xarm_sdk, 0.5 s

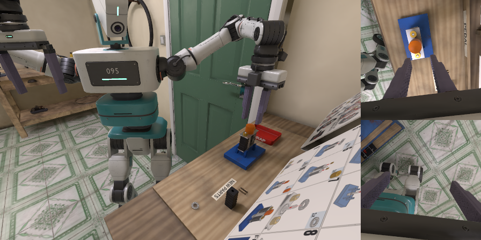R 298 -176 1158, 0 0 -100, -4 -100 0, 128. L 286 512 1041, 0 0 -100, 77 63 0, 40. Camera 793 282 1309, -88 -3 -48, -2 100 -2
right.set_servo_cartesian([298.2, -175.9, 1157.8, -179.8, 0.1, -2.3])
right.set_gripper_position(850)
left.set_servo_cartesian([286.4, 511.7, 1041.3, 179.9, 0.1, 129.3])
left.set_gripper_position(265)

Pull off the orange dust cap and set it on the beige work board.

right.set_servo_cartesian([296.0, -177.9, 1157.7, -179.8, 0.1, -2.6])
left.set_servo_cartesian([275.7, 518.0, 1042.1, 180.1, 0.1, 130.4])
